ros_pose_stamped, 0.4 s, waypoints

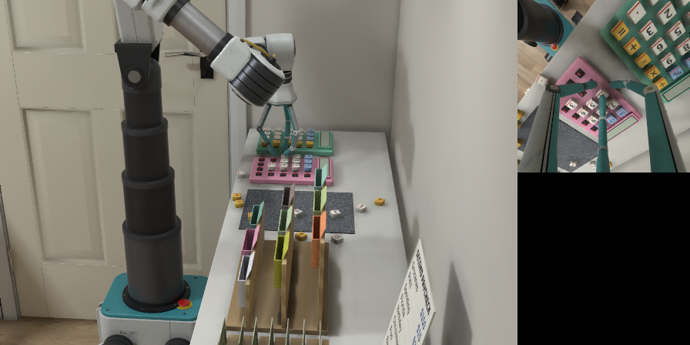R 356 94 39, 3 -1 -100, 96 26 2, 27, tips 0 -21 200, 17 11 200, -17 7 193. Base. Camera 465 -1842 853, -8 91 -41, 100 9 0
pose: {position: {x: 0.3565, y: 0.0937, z: 0.0391}, orientation: {x: 0.606, y: 0.795, z: 0.005, w: 0.013}}
gripper: {position: 0.0267}
thumb: {thumb_x: 0.0000, thumb_y: -0.0209, thumb_z: 0.1998}
index: {index_x: 0.0174, index_y: 0.0106, index_z: 0.1995}
middle: {middle_x: -0.0167, middle_y: 0.0068, middle_z: 0.1934}
base: {forward: 0.0000, left: 0.0000, turn_left: 0.000}

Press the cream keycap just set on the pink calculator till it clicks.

pose: {position: {x: 0.3502, y: 0.0943, z: 0.0234}, orientation: {x: 0.601, y: 0.799, z: 0.003, w: -0.002}}
gripper: {position: 0.0329}
thumb: {thumb_x: 0.0000, thumb_y: -0.0225, thumb_z: 0.1997}
index: {index_x: 0.0190, index_y: 0.0111, index_z: 0.1995}
middle: {middle_x: -0.0213, middle_y: 0.0157, middle_z: 0.2044}
base: {forward: -0.0001, left: 0.0007, turn_left: 0.000}
